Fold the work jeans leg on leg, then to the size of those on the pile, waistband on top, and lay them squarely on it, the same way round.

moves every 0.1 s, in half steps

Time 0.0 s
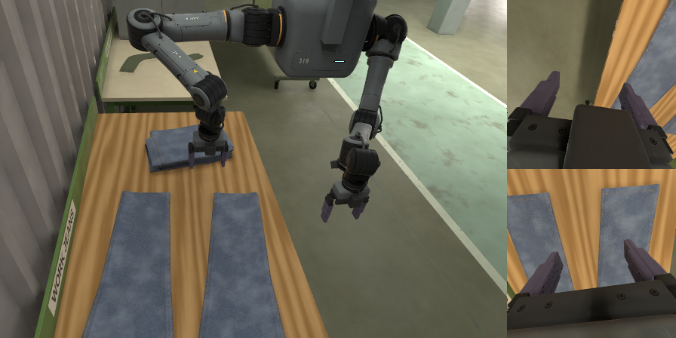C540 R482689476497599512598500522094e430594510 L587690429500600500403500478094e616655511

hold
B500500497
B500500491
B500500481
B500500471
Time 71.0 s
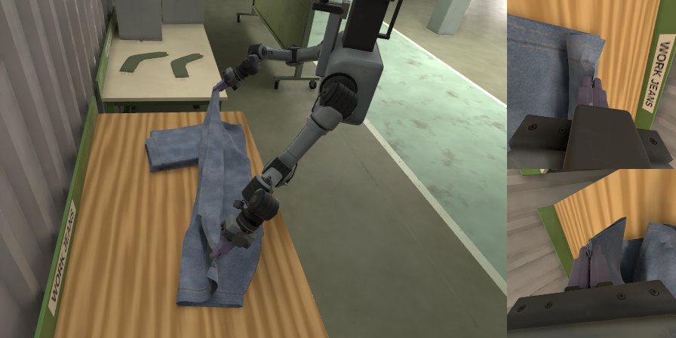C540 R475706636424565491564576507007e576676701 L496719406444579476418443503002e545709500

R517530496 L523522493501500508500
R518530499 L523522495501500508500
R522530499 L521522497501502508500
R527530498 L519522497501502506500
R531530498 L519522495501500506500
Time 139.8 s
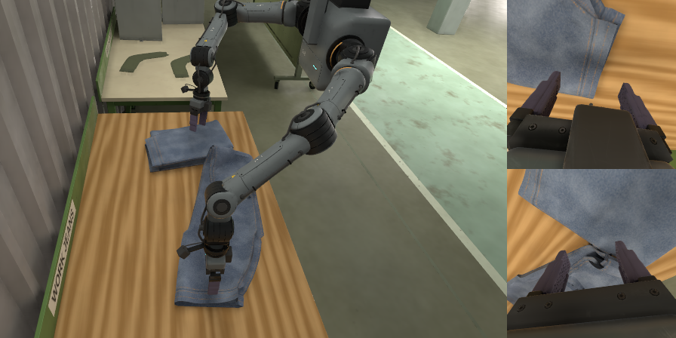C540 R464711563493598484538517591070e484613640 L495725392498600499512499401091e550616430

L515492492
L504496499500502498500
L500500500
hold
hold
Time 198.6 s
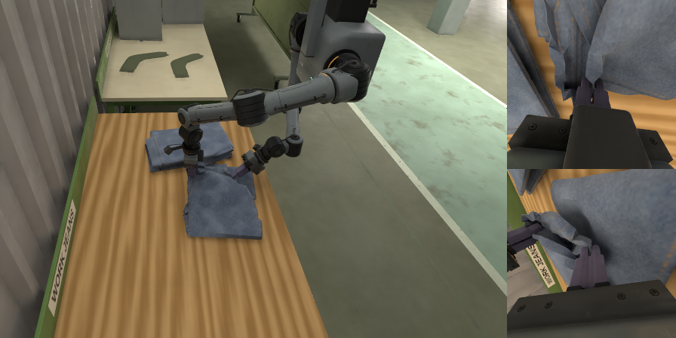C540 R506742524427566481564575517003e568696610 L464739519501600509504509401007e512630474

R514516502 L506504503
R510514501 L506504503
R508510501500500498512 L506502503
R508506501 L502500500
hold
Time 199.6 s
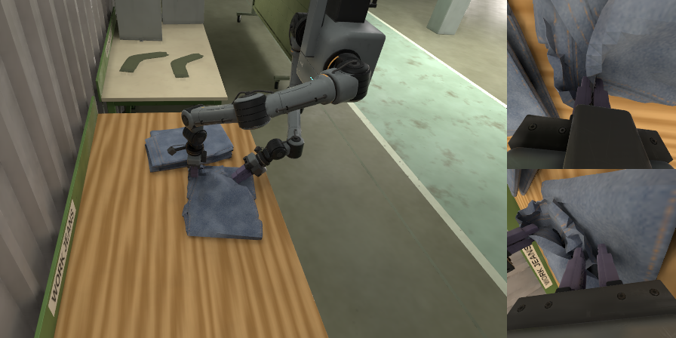C540 R507745524428567481564575517029e569696610 L466740520499600509505509401007e513631472

R492492499
R492492499
R492490499
R496490499 L500500500
R504490501
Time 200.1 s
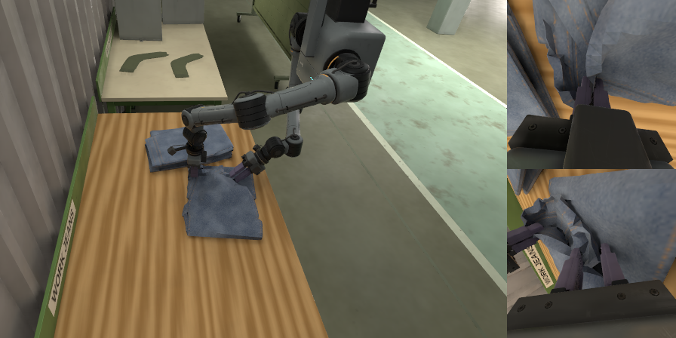C540 R506743524428567481564575517030e569696610 L466740520499600509505509401007e513631472

R516486502e523498497
R521480505500500498504e537498497
R515482508499500494500e526500504
R503484509499496490509
R496482512500494486500
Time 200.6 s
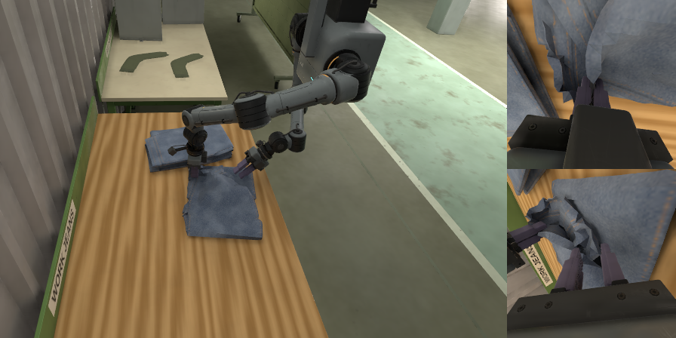C540 R509739525431570479568572518032e574696611 L466740520499600509505509401007e513631472

R496480514499492482513
R500480514497492477500
R498476516497492477506
R498476516499490478500
R498476516499490478506
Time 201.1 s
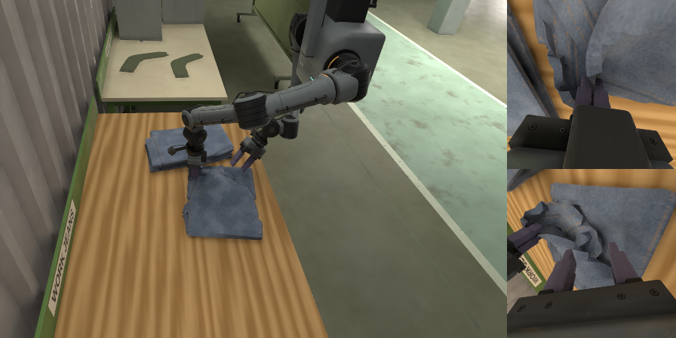C540 R509732529449582473579557523051e572697615 L466740520499600509505509401007e513631472

R498476516499492478500
R498478514499492480503
R499482510499494482500e463500503
R499486510498496486500e454500507
R499492506
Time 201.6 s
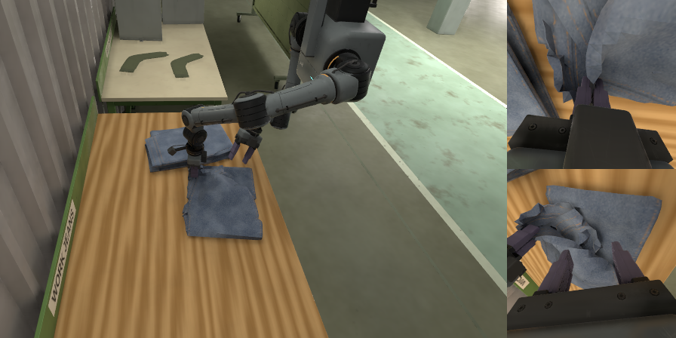C540 R508727533466589469586543528060e564697615 L466740520499600509505509401007e513631472

R502500502500498498500
hold
R500500500
hold
hold
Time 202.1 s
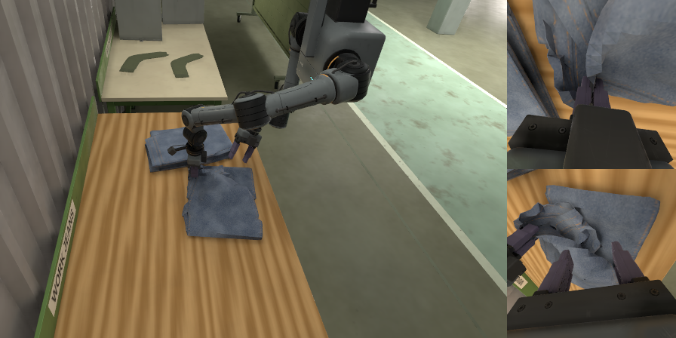C540 R508726533467589469586542528060e563697615 L466740520499600509505509401007e513631472

hold
L498508500498500500500
L496516499496500499500
L496522499494500499500
L494528497494500499500
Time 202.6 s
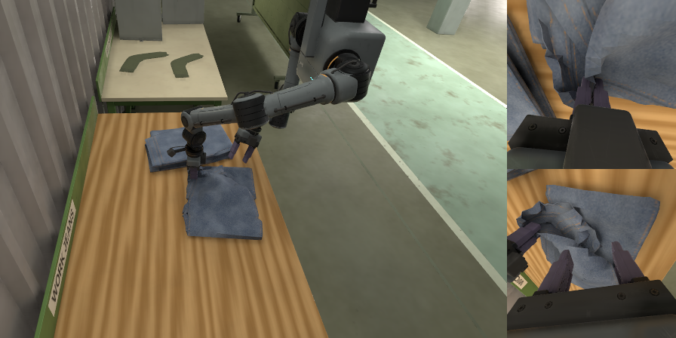C540 R508726533467589469586542528060e563697615 L465743519499600507505507400007e512632475

L494528497494500501500
L494528497492500501500
L494524497
L496518499496500499510
L497510504
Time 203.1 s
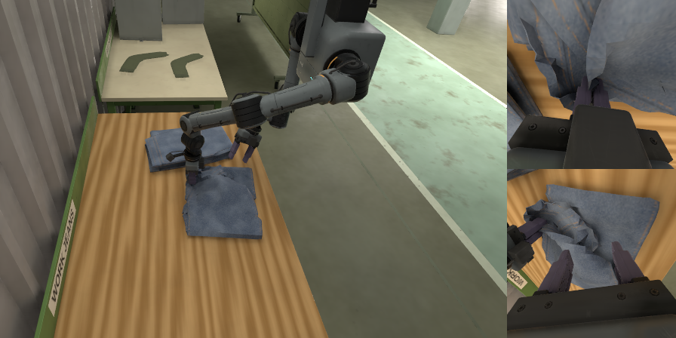C540 R509726533467589469586542528060e563697615 L464750519500600501505501400007e511637482

L499504510498500500520
L498502512
L498502512500500500527
L501500510
L501500510500500502510
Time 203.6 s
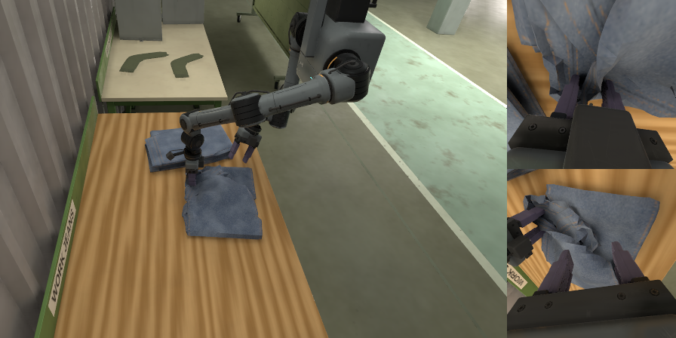C540 R508726533467589469586542528060e563697615 L464751522500600500505500400038e511637485

L498500512
L498500512500498500510
L498500512
L499500510500500500510
L500500512
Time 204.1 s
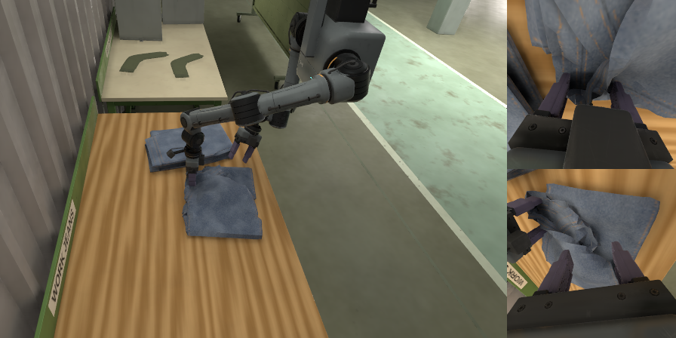C540 R509726533467589469586542528060e563697615 L464751524500600500506500400064e510638487

L500500512
hold
L499498504
L497488504
L497476508
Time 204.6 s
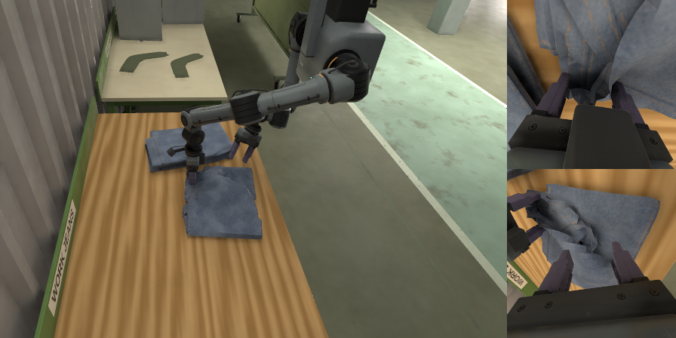C540 R509726533467589469586542528060e563697615 L464750527500600500505500400068e510637488

L497468508e492474497
L499462506
L499456504
L500454500500500498500
L501450496501500496500
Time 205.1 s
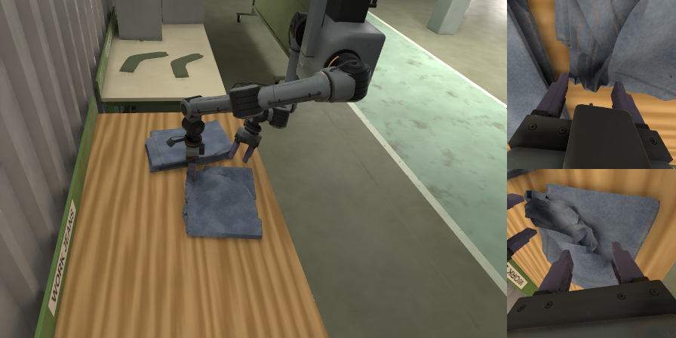C540 R509726533467589469586542528060e563697615 L463739528500600500505501400068e509630485

L501450490
L500450486501500496500
L501450482
L501452478499500496500
L502454476
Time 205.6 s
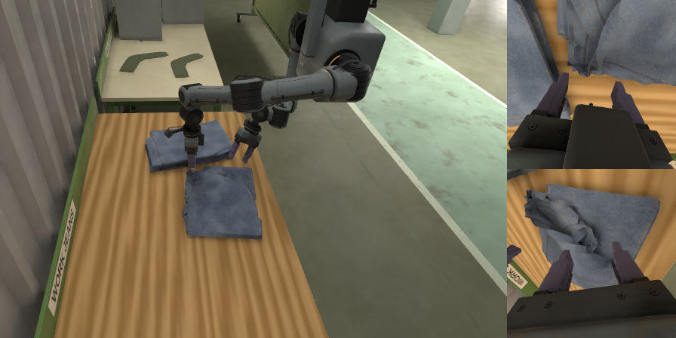C540 R509726533467589469586542528060e563697615 L463725524503600500505500400068e509621479

L502458474500500498500
L504462472501500496500
L502468474
L501476480
L502486488
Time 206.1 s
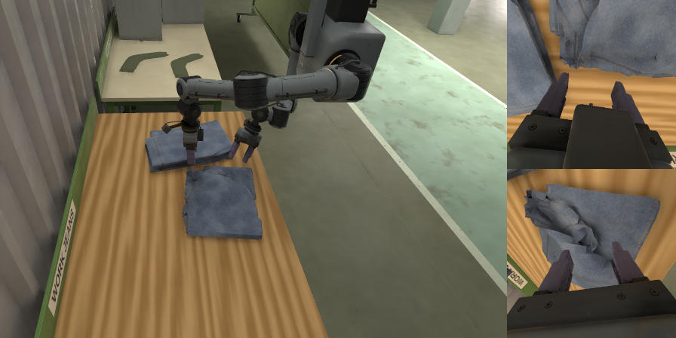C540 R508726533467589469586542528060e563697615 L464716517505600501505500400068e511615473

hold
hold
hold
L513502496500502500500
L526502492500506500500
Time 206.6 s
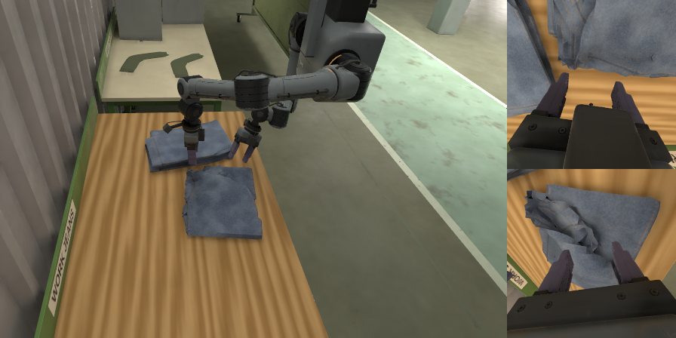C540 R508726533467589469586542528060e563697615 L466715516505600500504500400068e511615471

L534502489500506502500
L538502487500506502500
L542504488502508502500
L544508486502510502497
L549512483500510502500
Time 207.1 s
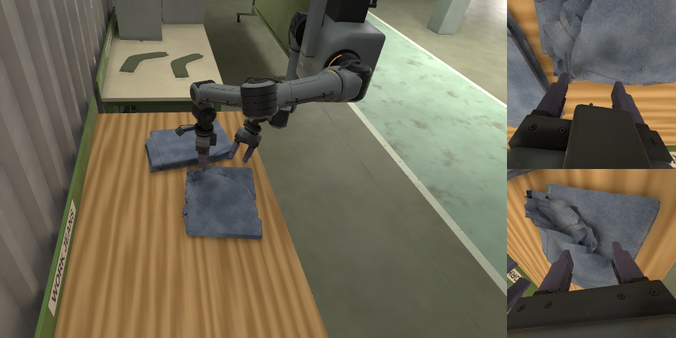C540 R509726533467589469586542528060e563697615 L477716512503600501496501400068e516615461

L551512485500510502500e519496468
L553514486500512502500
L551516483500512502500
L553518486500512502500
L553520486500512502500
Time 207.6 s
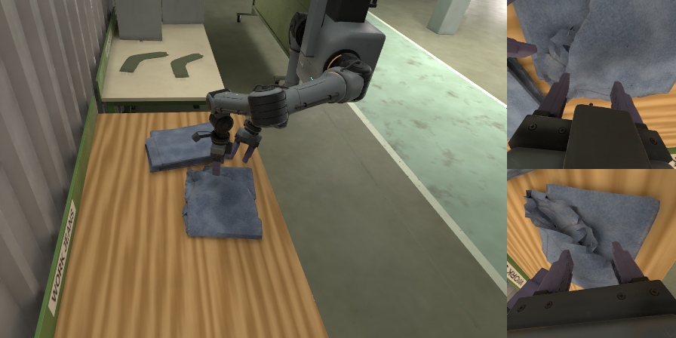C540 R509726533467589469586542528060e563697615 L492720508500600500485500401065e522615453

L557526484500512500500
L559530484502512500497
L555534486502512500500
L550538487500510500500
L536540491500510500500
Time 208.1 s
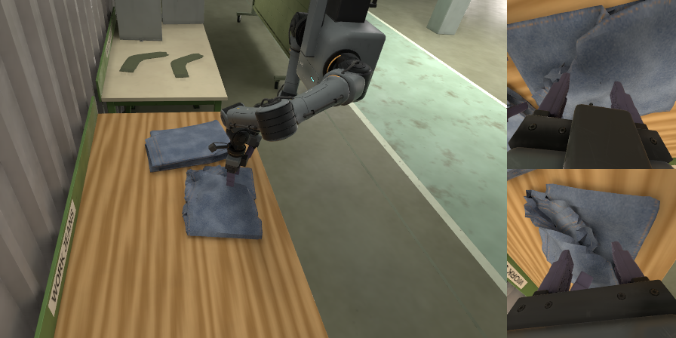C540 R509726533467589469586542528060e563697615 L506730504500600501474500403064e528620446

L525542494500510500500
L513542496e499520504
L507544497e494520511
L502542498e497522510
L504540499e499526510
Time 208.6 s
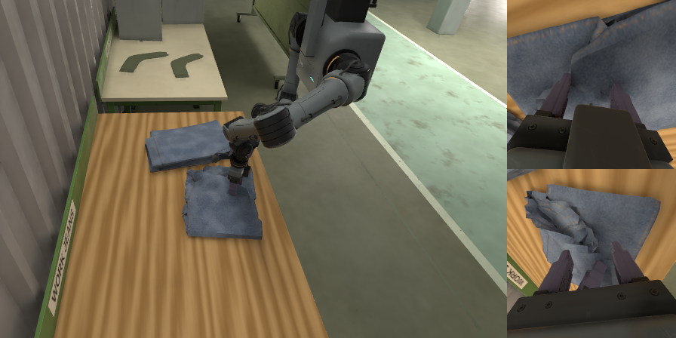C540 R508726533467589469586542528060e563697615 L509740504500600500471500404062e528626447

L502538498
L500532498
L500518500
hold
L500506498500500500493
hold
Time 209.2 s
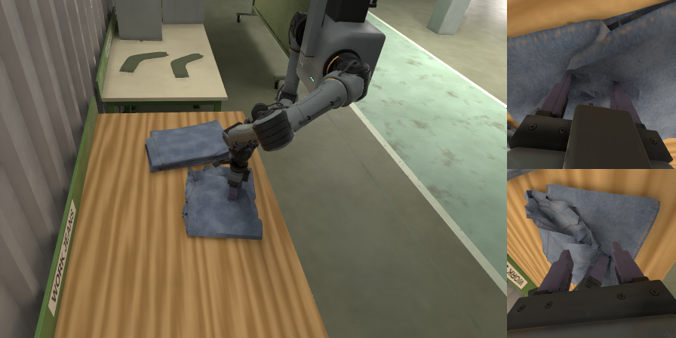C540 R508726533467589469586542528060e563697615 L509746504499600500471500404061e528630448

L502504500500502500493
L502504500
L502506502502500498500
hold
hold
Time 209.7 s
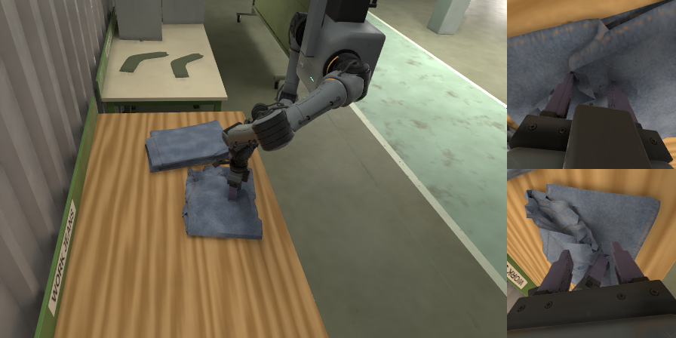C540 R508726533467589469586542528060e563697615 L509746503500600499471499404054e527630449

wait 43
L504504503502500500492
hold
hold
hold
hold
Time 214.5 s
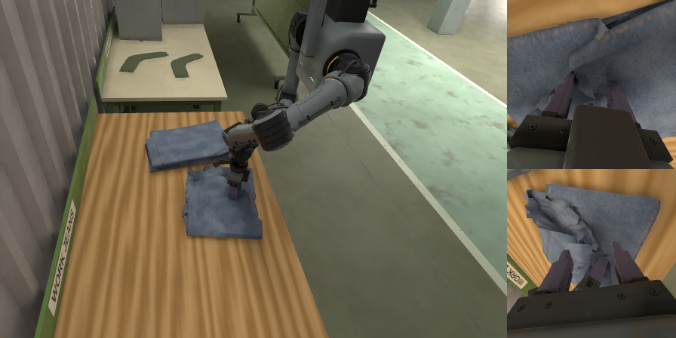C540 R508726533467589469586542528060e563697615 L509746503499600499471499404046e528630448

hold
L504504503502500498492
hold
hold
L504504503
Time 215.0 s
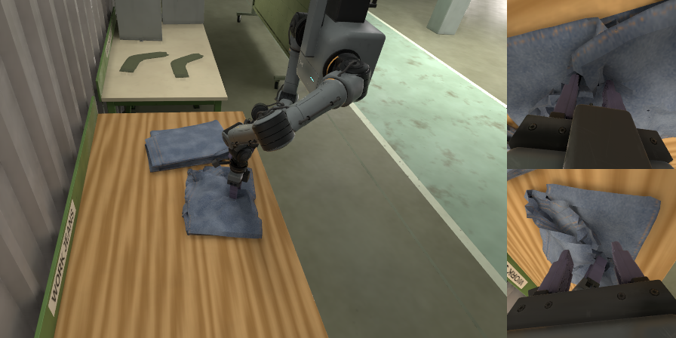C540 R508726533467589469586542528060e563697615 L509746503499600500471500404039e528630448

L504504503502500498491
hold
hold
hold
L504504503500500500492
hold
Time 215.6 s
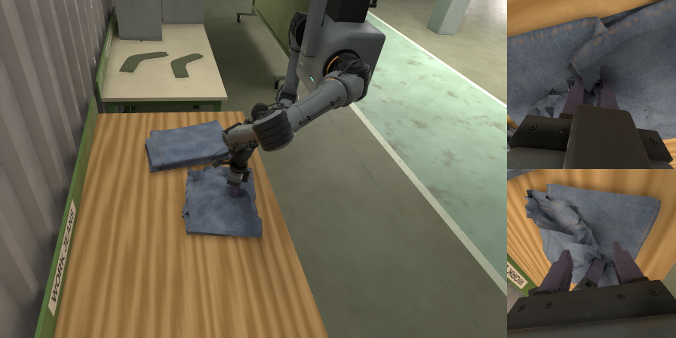C540 R508726533467589469586542528060e563697615 L509746503499600500471500404024e528630448

hold
L503502505502500498500
L503502505502500498492
hold
L504504503502500498491
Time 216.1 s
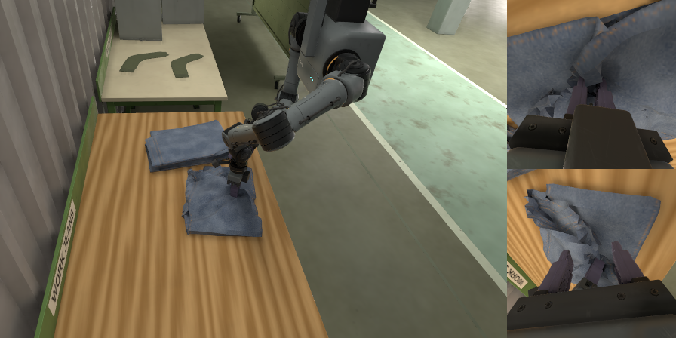C540 R508726533467589469586542528060e563697615 L509746503499600500471500404017e528630448

hold
hold
L503502505500500500495
L504502503500500500495
hold
hold
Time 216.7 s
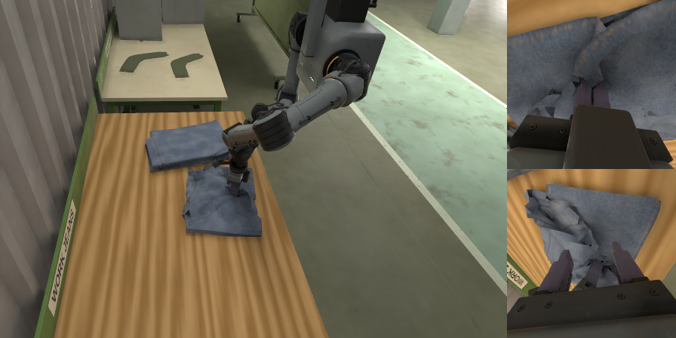C540 R508726533467589469586542528060e563697615 L509746503499600500471500404007e528630448

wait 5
L504496501502500498500
L502488498504500499500
L499480496507500497500
L497476493507500497500
L495470491507500497500
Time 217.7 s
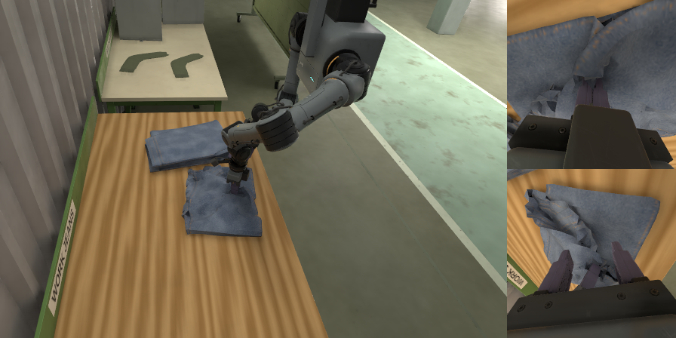C540 R508726533467589469586542528060e563697615 L508742502501600504471504404005e530628445

L492468489509500497500
L490468486510500498500
L490468486510500498500
L490470486509500495500
L490470486509500495500
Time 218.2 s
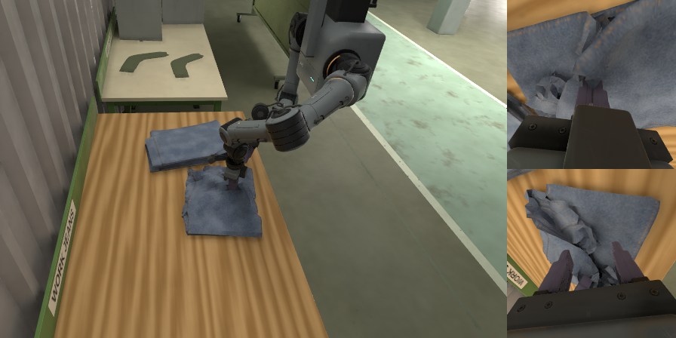C540 R509726533467589469586542528060e563697615 L506734498504599512471513405005e536622439

L488472488510500498500
L490476488509500497500
L491480491507500497500
L491484493506500499500
L495490495
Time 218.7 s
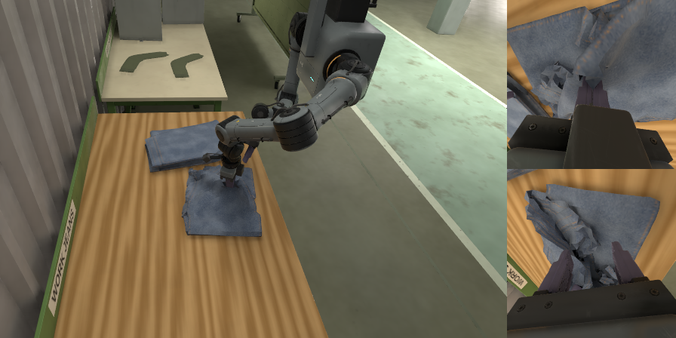C540 R508726533467589469586542528060e563697615 L503727496506598520471520406005e540619435

hold
hold
hold
hold
R490504501503500496500
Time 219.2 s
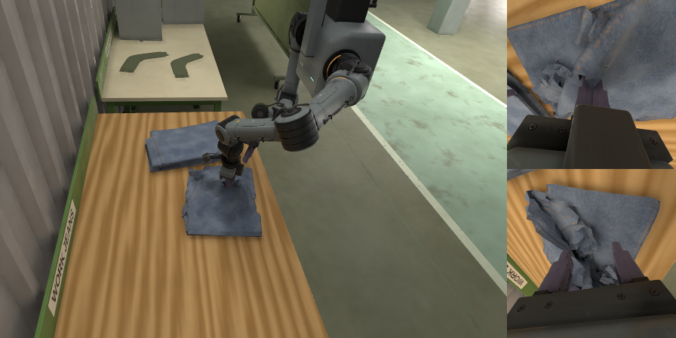C540 R508727533467589469586542529060e563697615 L503727495506598520471521407005e540619435

R478506501505498493496e454496497
R469508502508496489500e445494500
R467512503510496487493e460494496
R469518502510496485500e480494485
R472524500510496485493e493498477
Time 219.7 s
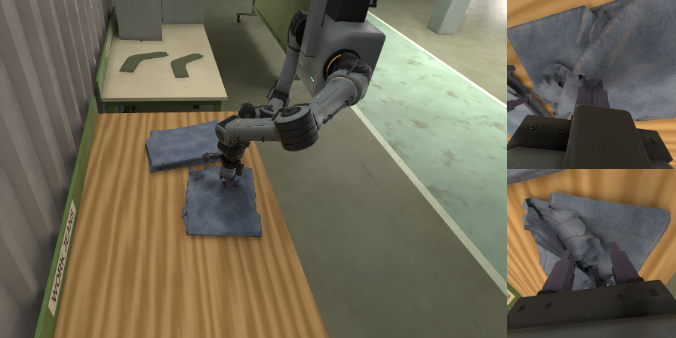C540 R500731534479595476589529534049e552695613 L503727495506598520471521406005e540618435

R472528500510496485500e496496471 L500500498
R476528500510496485500e496496469
R488518500505496491500e502498486
Re511504506
R502502502e516504515
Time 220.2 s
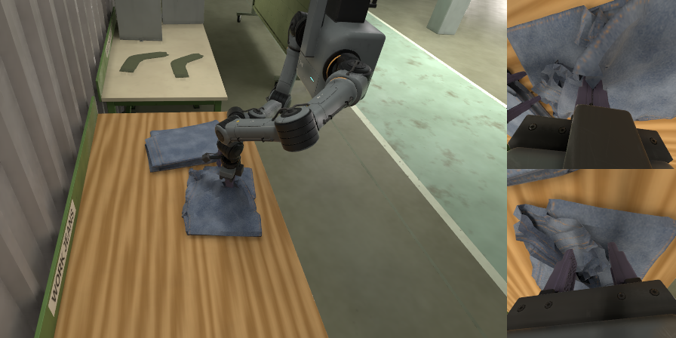C540 R496735534488598481590519538050e552695609 L503727495506598520471521407005e540619435

Re514504514
Re514504514
hold
R500502500500500500497e513502508
R494514499505498495500e509498493
